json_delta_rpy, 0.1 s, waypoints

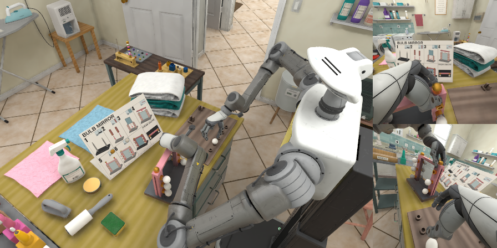R 468 -144 117, -9 33 -94, 72 67 17, 52, tips 13 17 134, 25 85 135, 7 85 135, -11 44 71. L 587 50 211, 7 -54 -84, -99 -13 0, 24, tips 15 -30 134, 26 -70 135, 5 -70 135, -12 -47 60. Base. Camera 157 669 1120, 35 -60 -72, -87 -50 -1

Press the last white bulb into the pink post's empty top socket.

{"right": {"position": {"x": -0.4, "y": -10.8, "z": 3.0}, "rotation": {"roll": 1.8, "pitch": 4.0, "yaw": -2.6}, "thumb": {"thumb_x": 0.3, "thumb_y": 0.0, "thumb_z": 0.0}, "index": {"index_x": 0.0, "index_y": -0.3, "index_z": 0.1}, "middle": {"middle_x": 0.0, "middle_y": -0.2, "middle_z": 0.0}, "ring": {"ring_x": 0.0, "ring_y": 0.1, "ring_z": -1.7}}, "left": {"position": {"x": 0.1, "y": 0.8, "z": -2.0}, "rotation": {"roll": 0.0, "pitch": -0.2, "yaw": -0.6}, "grip": 0.09, "thumb": {"thumb_x": 5.4, "thumb_y": -42.2, "thumb_z": -19.7}, "index": {"index_x": -3.1, "index_y": 22.6, "index_z": -8.7}, "middle": {"middle_x": 0.9, "middle_y": 22.0, "middle_z": -9.9}}, "base": {"forward": -0.3, "left": 0.7, "turn_left": 0.0}}
